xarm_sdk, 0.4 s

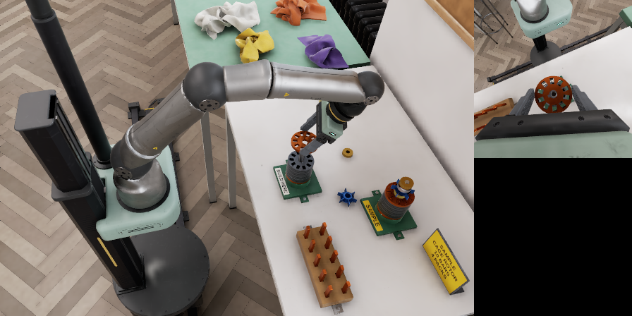R 507 -91 196, -47 18 -87, 35 94 0, 76. Base. Camera 176 -701 976, 14 60 -79, 97 -23 0
arm.set_servo_cartesian([507.2, -90.8, 196.1, 179.8, -29.8, 159.6])
arm.set_gripper_position(584)
base.move(0.0, 0.0, 0.0)

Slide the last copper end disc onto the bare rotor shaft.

arm.set_servo_cartesian([507.4, -90.7, 192.3, 179.8, -29.9, 159.5])
arm.set_gripper_position(506)
base.move(0.0, 0.1, 0.0)
